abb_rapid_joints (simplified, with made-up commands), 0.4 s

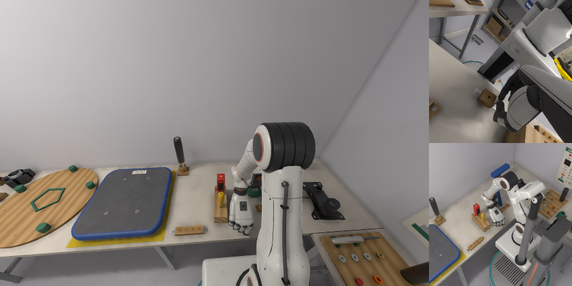R joints 1 26 127 -18 76 153, 341 -8 769, 1 9 -100, -100 0 -1, 0, tips 24 53 154, 26 77 157, 9 62 96, -14 59 86, -30 57 77. Torso joints 486. Base. Camera 27 151 1566, 79 -5 -62, -7 -100 0
MoveAbsJ [1.3,25.7,126.9,-17.7,75.7,153.3], v10, fine, tool0;
g_MoveTo 0.0;
Set_thumb [23.6,53.1,153.9];
Set_index [26.1,77.1,157.1];
Set_middle [9.2,61.7,95.8];
Set_ring [-13.7,58.9,85.5];
Set_little [-30.1,57.0,77.4];
Set_torso [486.3];
Set_base [0.0,0.0,0.0];

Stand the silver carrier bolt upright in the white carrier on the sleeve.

MoveAbsJ [0.9,24.1,127.1,-18.0,77.5,152.9], v30, fine, tool0;
g_MoveTo 0.3;
Set_thumb [23.8,55.1,153.3];
Set_index [26.7,74.5,155.8];
Set_middle [9.1,61.9,96.1];
Set_ring [-13.9,59.1,85.6];
Set_little [-29.6,57.0,77.3];
Set_base [-0.2,0.1,0.0];
